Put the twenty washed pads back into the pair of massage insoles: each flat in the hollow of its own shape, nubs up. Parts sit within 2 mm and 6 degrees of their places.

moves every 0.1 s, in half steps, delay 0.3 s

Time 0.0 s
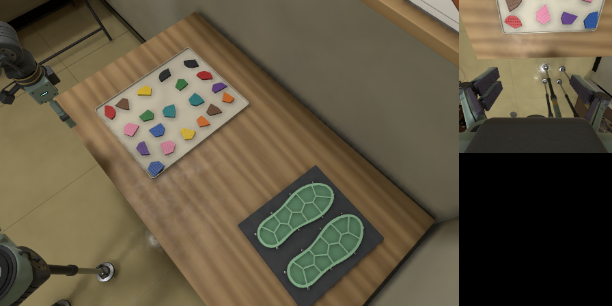C567 R385683362500600500564500423120e318663317

hold
B504499500
B513495501
B526489502
B538484503
B549481503
B555479503
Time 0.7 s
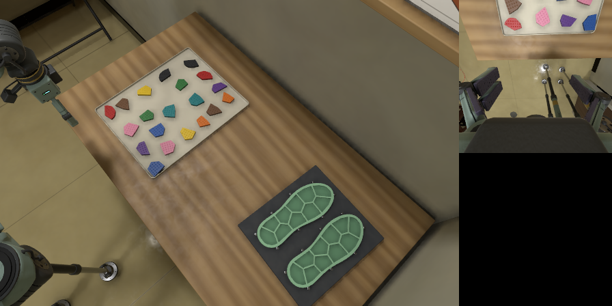C567 R389683363501600500564500423120e322663319

B559477504
B558477504
B555478504
B548481503
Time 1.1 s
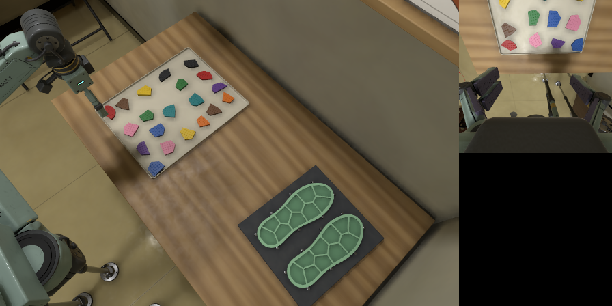C567 R411683372500600500565500424120e344663327

B539484503
B527489502
B514495501
hold
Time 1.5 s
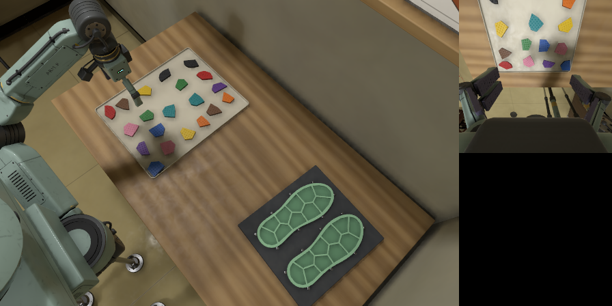C567 R429683379500600500566500425120e361663332

hold
hold
hold
hold
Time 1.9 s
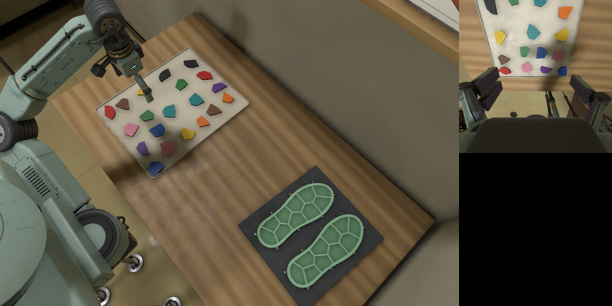C567 R433683381500600500566500425120e368663335

hold
R500500500500500500460
R503506503500502500460
R506518506500504500460
R514542514500512500460e500500500
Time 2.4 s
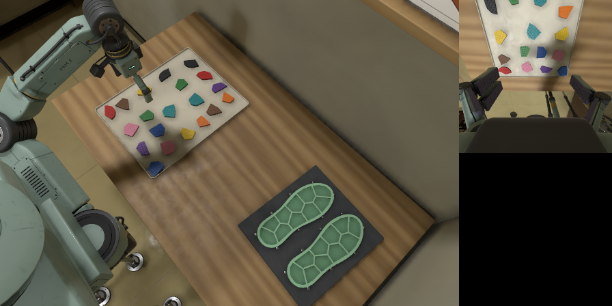C567 R433683381500600500566500425120e368663335

R521564521500518500460e501504504
R527580527500522500464e504526518
R530588530500524500500e508546531
R531590531500526500500e511548531
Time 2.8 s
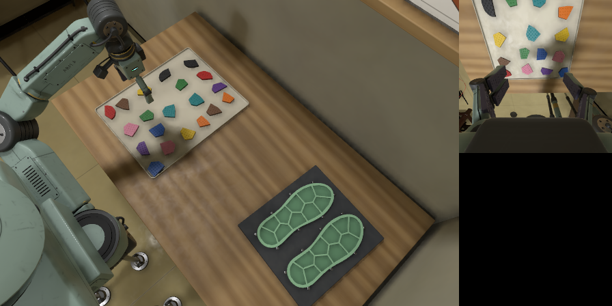C567 R435687382500600500563500422096e368664336

R532590530501526499500e510544527
R530592530501524499500e511520517
R525586526501520499500e510514513
R520576520503516500500
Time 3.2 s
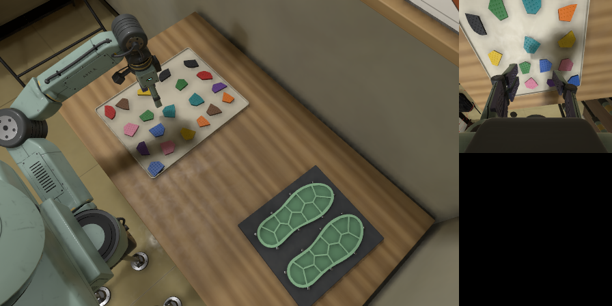C567 R442707389500600499546500411061e371674342

R514566514501512499500
R506548509500506500500
R503534503
R501518501
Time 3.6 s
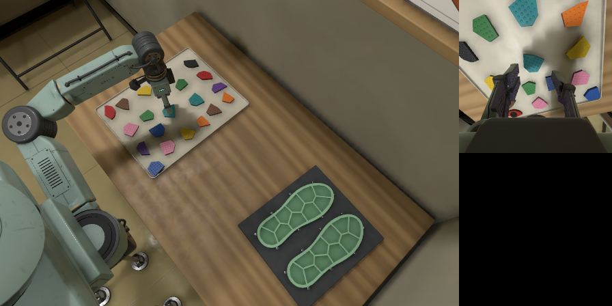C567 R447723394500600500534500406061e372677345

R500508500
R500502500
hold
hold
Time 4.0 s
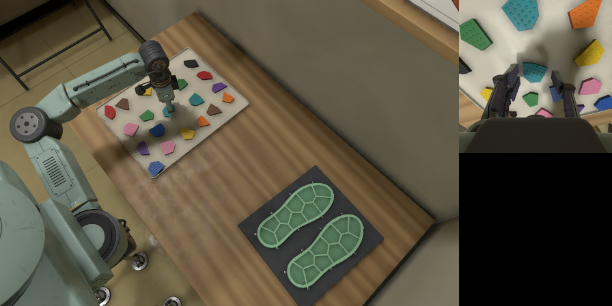C567 R448731395500600500532500405061e372682346

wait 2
R499508501500502500500
R499516501e494504497
R500522500e496504499
R500520500
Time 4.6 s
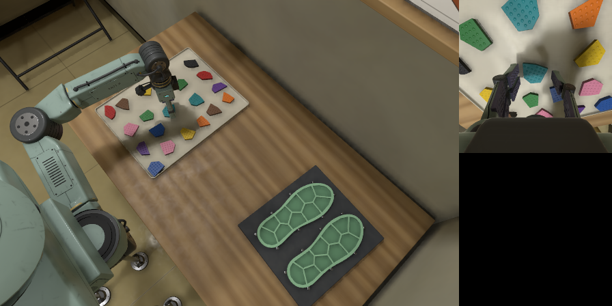C567 R448731395500600500532500405061e372682346

R500514500
R500508500
hold
hold
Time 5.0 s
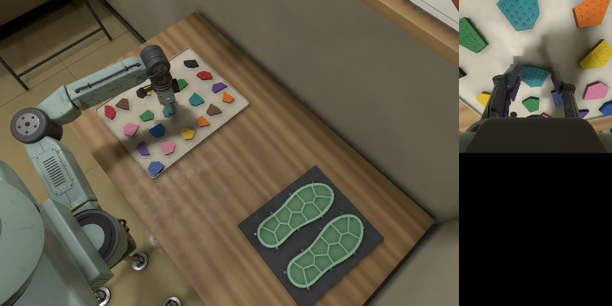C567 R448736395500600500531500405061e372683347

R500500500500500500484
hold
hold
hold
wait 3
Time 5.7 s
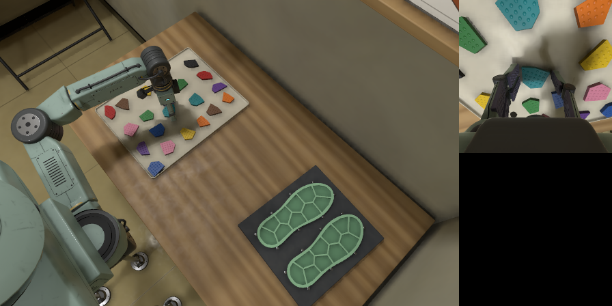C567 R448736395500600500531500405060e372683347

hold
hold
R500500500500500500490
hold
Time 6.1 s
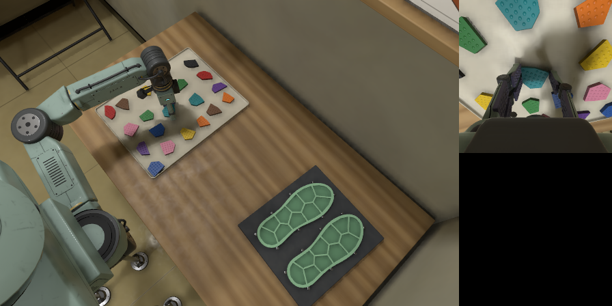C567 R448736395500600500531500405052e372683347

hold
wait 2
R500490500
R501480499
R507464493500502500500
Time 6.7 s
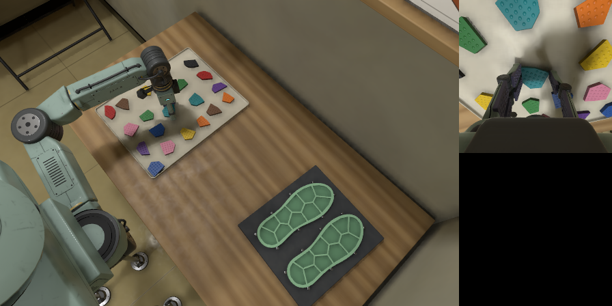C567 R448736395500600500531500405051e372683347

R518452485500504500500
R545458464500508500500e524470507
R574474441500512500500e534474514
R594488424500516500500e544482521
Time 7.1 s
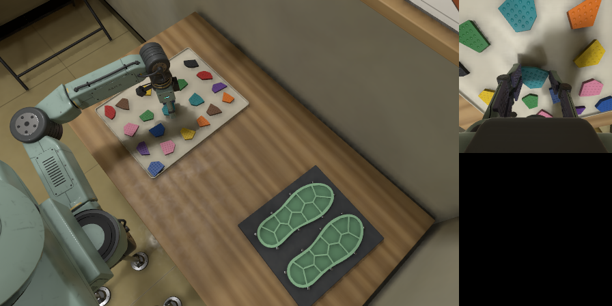C567 R449731394500600500530500405051e372682346

R602496416500518500500e556490529
R608500413499518499500e568490532
R609500412499518499500e576490532
R607500414499518499500e585488529
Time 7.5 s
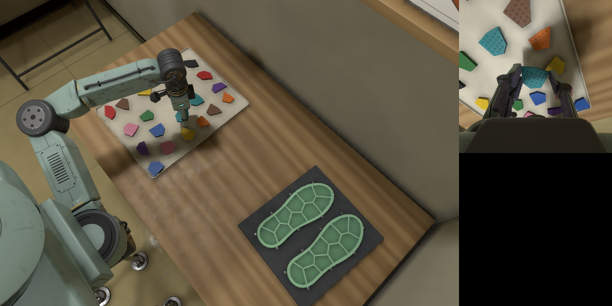C567 R467726379500600501520501402051e382676351

R605500413500518500500e593488526
R605500413500518500500e599490523
R607500414499518499500e605490518
R605500416499518499500e609490511
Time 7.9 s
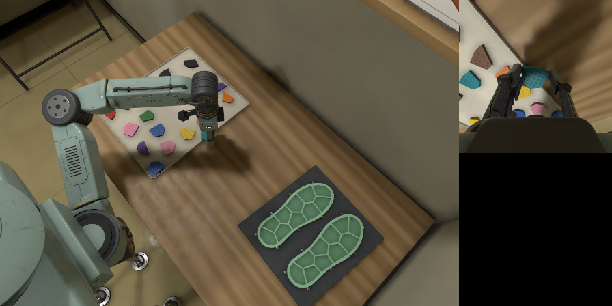C567 R490726361499600500507500400051e400673357

R605500416499518499500e613492504
R605500413499518499500e619494495
R605500413500518497500e619496487
R607500414500518497500e619498478
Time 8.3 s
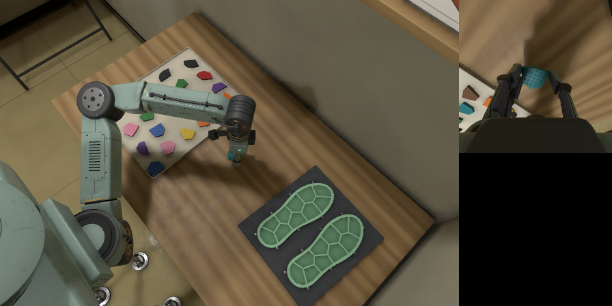C567 R509726345499600500495500400051e417671359

R607500414500518497500e620498468
R605500416501518499500e618502460
R607500414501520499500e618506451
R605500416500518497500e612508443
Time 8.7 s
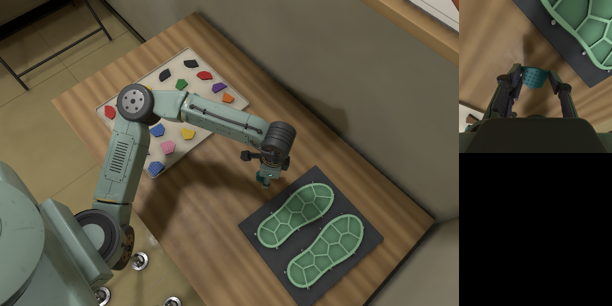C567 R531726326499600500482500402051e443670357

R607500414500518497500e609512434
R605500416500518497500e605512424
R604500417499518499500e601512414
R599500421500516497500e590514409
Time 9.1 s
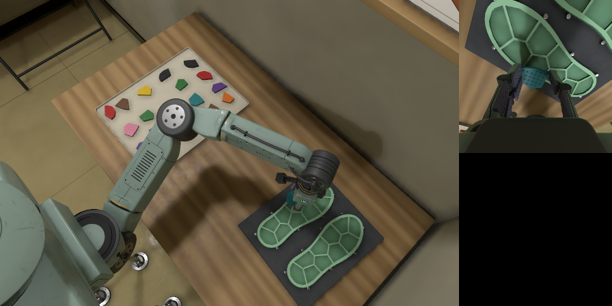C567 R554726308499600500469500405051e469671346

R594502427500516497500e583516404
R582506435501514499500
R567510448500512497500
R548516464500508497500
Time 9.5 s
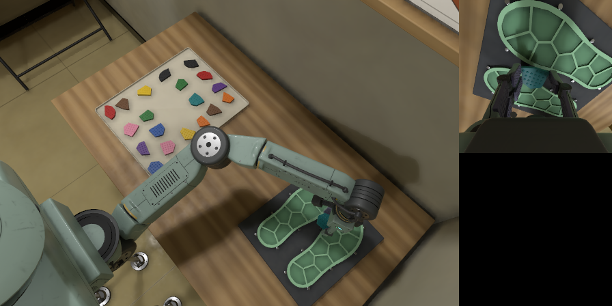C567 R577726288499600499455499410051e495675322

R534518478500506497500
R521514490
R509508497
hold
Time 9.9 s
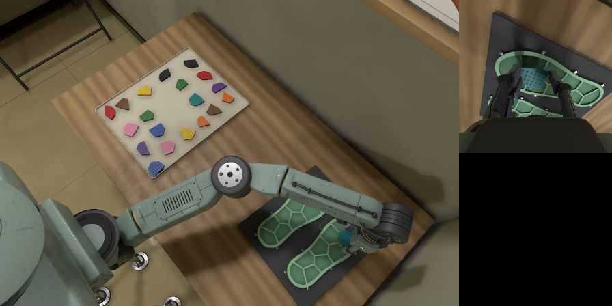C567 R587728280499600499450499413051e502678310

R501500501
hold
hold
hold
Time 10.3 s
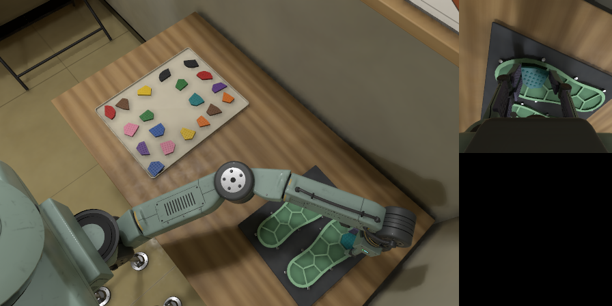C567 R589729279500600499449500414051e504680307

R501504501
R504510501
R503514500
R501516499
R501514499
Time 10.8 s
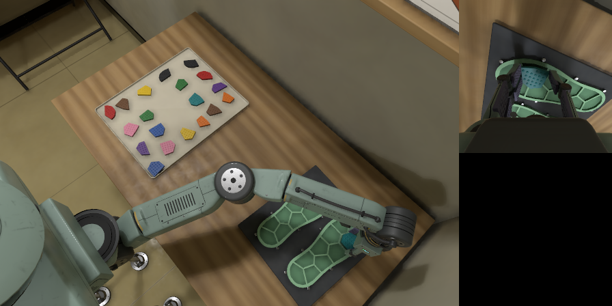C567 R590730279500600499449500414051e504681307

R501510501
R500506500
R500504500
R500504500500500500500
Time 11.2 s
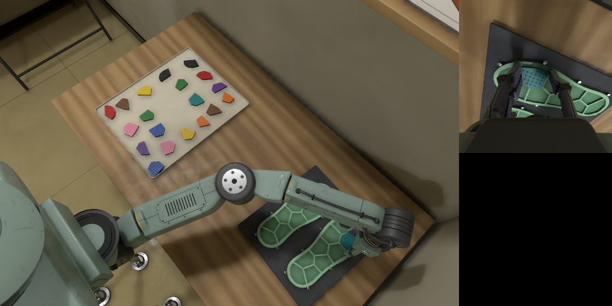C567 R590733279500600500449500414051e505682307

hold
hold
R500504500500500500510
R500504500500500500506
hold
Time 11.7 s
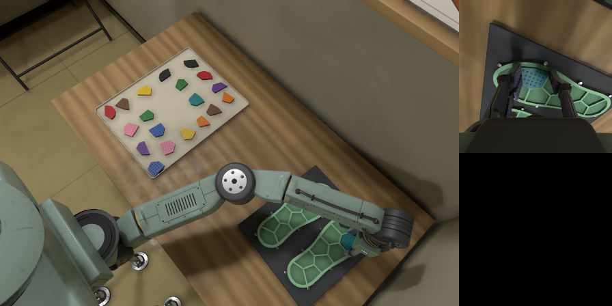C567 R590733279500600500449500414051e505682307

hold
R500500500
R500494500
R496482504e497482500
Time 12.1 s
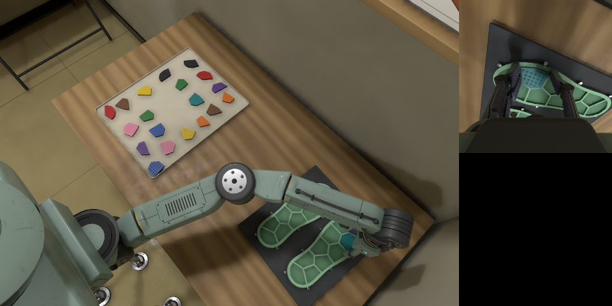C567 R590733279500600500449500414057e505682307

R490468510500502500500
R472466531
R447476555500504500500
R427488580500506500497e436482603
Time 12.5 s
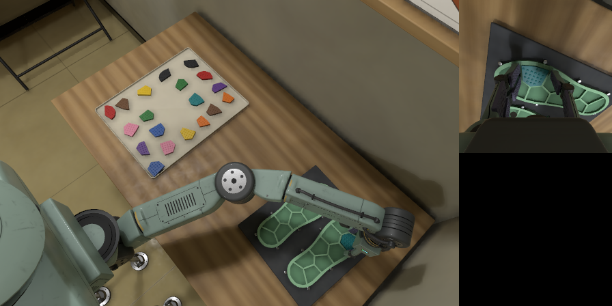C567 R590731279500600500449500414058e504681307

R413494594499508501500e420482610
R405498600499510501500e409486607
R405500597500510503500e409494593
R405500600500508503500e403496584
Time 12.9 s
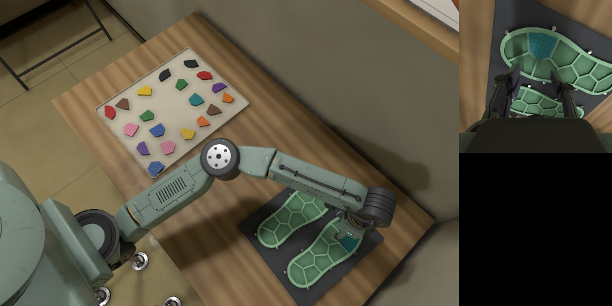C567 R575726295501600500445501416055e491675327

R409500598499508501500e403496573
R406500601499508501500e398500567
R406500598500510503500e396502557
R403500601500510503500e392504550
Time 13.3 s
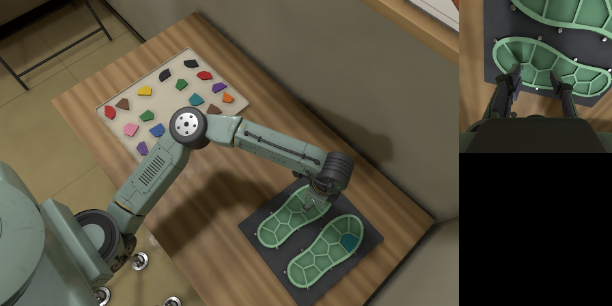C567 R558726312501600500441501419055e476674342

R407500597500508503500e397506540
R405500600500508503500e395508533
R406500598500508500500e397510526
R406500601500508500500e398510519
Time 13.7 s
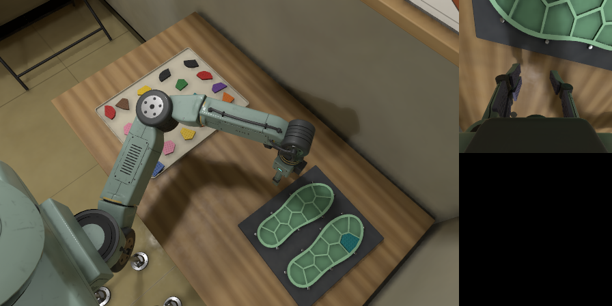C567 R539726333501600500435500424055e454674354

R407500600500510503500e405510512
R409500596500510503500e411512507
R406500598501508501500e412514502
R405500600501508501500e415510497
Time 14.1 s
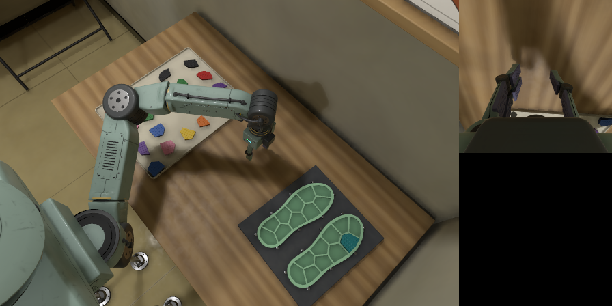C567 R517726356501600500430500428055e427677361

R407500597501508501500e426510494
R407500597500508500500e434512493
R407502597500508500500e441512491
R410506594501508501500e449514491
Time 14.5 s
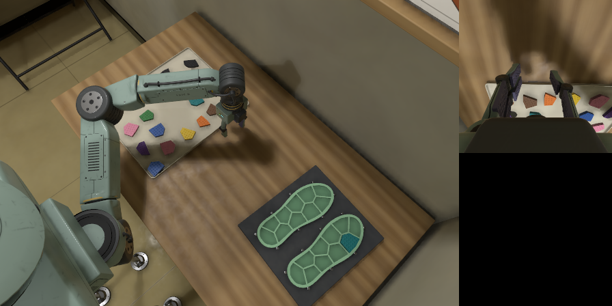C567 R500726374500600500426500432055e413679361

R422510583501508501500e462512493
R433514572501506501500e472510494
R449520553501504501500e479512496
R467518535e486510497
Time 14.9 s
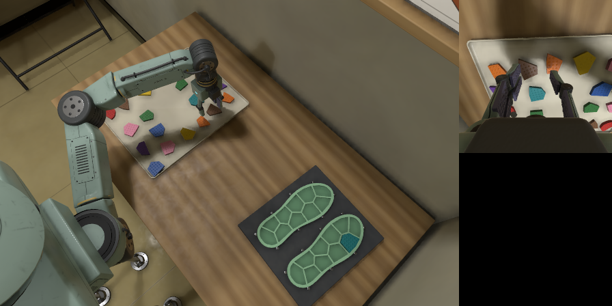C567 R481727394500600500422500437055e400682359

R484512518500502500500
R496506507
hold
R500500500
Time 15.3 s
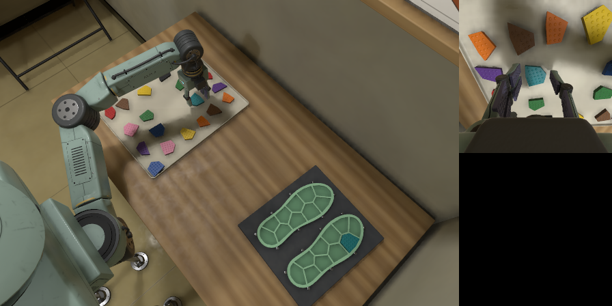C567 R471731405500600500421500439055e395685358

hold
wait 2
R500508500
R500516500
R499522501500498500500
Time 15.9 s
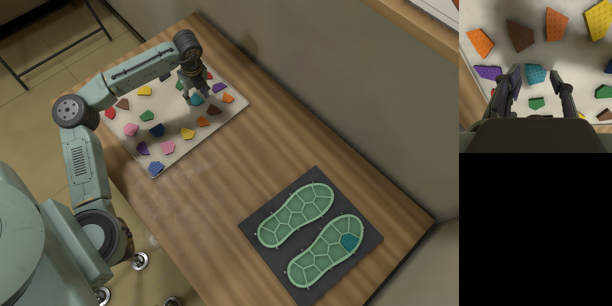C567 R471731405500600500420500439055e395685358

R499522501
R500514500
R500506500
hold
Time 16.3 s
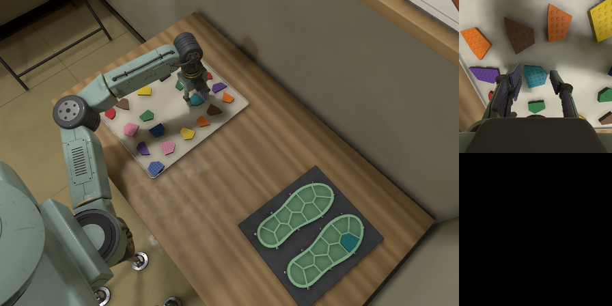C567 R470735405500600500421500439055e394687359

R500500500500500500484
R500500500
hold
hold
hold
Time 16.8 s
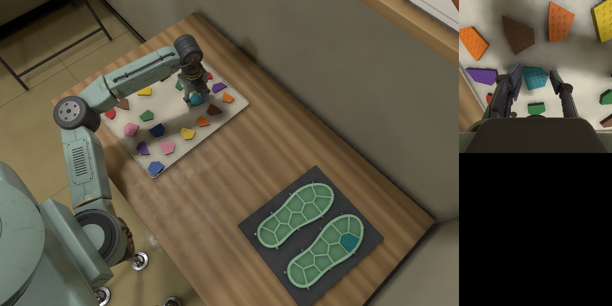C567 R471736405500600500421500439053e394688359

hold
hold
R500500500500500500490
hold
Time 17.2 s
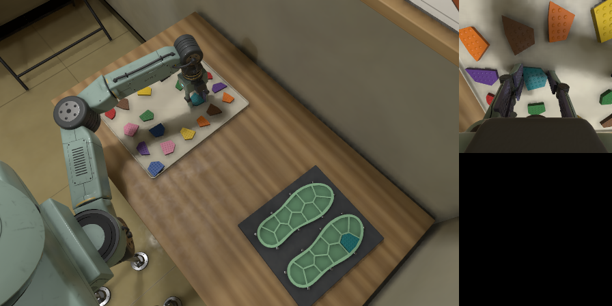C567 R471736405500600500421500439046e394688359

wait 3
R500492500
R501480499
R507462493500498500500e507476499
R518452482500492500500e513468499
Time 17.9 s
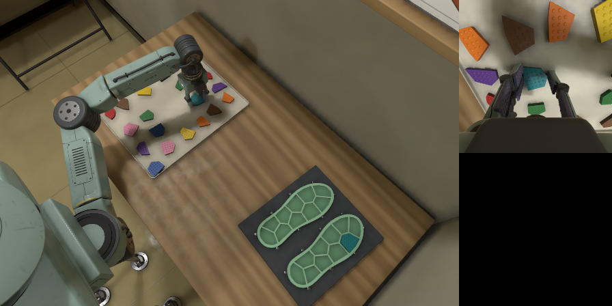C567 R470736405500600500421500439046e394688359

R546458458500482500500e524470502
R573472434500474500500e537478506
R591488416500466500500e548482509
R600496407500462500500e561482510
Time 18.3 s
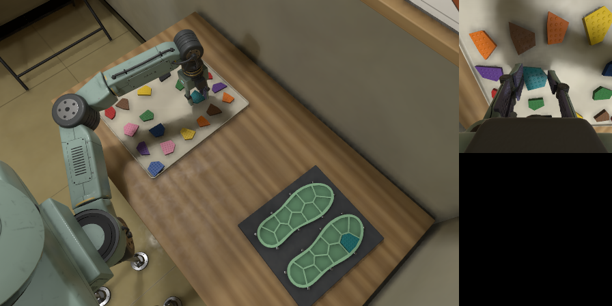C567 R473728403500600500424500436046e397682358

R602500404500462500500e565484509
R602500404499462499500e575484508
R604500403499460499500e579480503
R602500404499460499500e588482501
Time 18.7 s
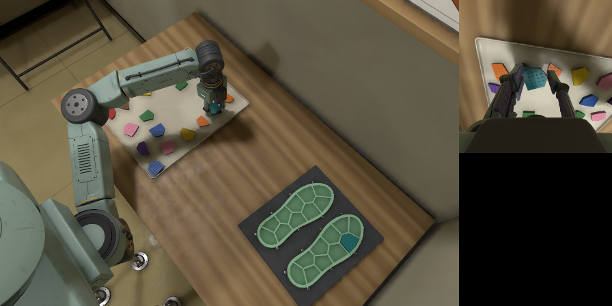C567 R490725387500600501439500421046e405679360

R602500404500460500500e593484495
R604500403500460500500e599486489
R601500406499460499500e599486484
R601500406500460497500e601486477
